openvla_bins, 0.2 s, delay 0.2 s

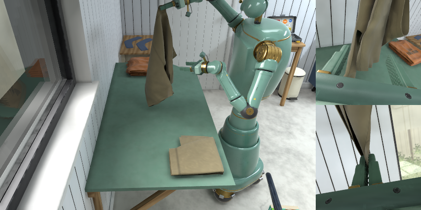R 23 -548 1471, -94 34 1, 19 54 -82, 4. L 160 -233 1563, -82 -13 55, 54 -46 70, 71. Base. Camera 1039, 0 -83 -55

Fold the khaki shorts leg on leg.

127 127 128 129 133 131 14 128 121 137 128 127 127 164 128 128 128
